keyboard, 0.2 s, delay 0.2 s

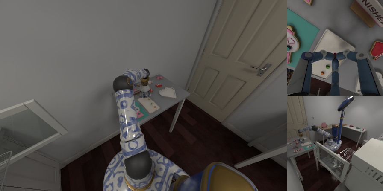R 9 633 672, 0 100 1, 78 -1 63, 7, tips 0 -11 133, 10 5 133, -10 6 133. Base. Head -58 43. Camera 678, 0 68 74, 100 0 0

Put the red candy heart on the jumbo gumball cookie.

> a21 s27 e15 x7
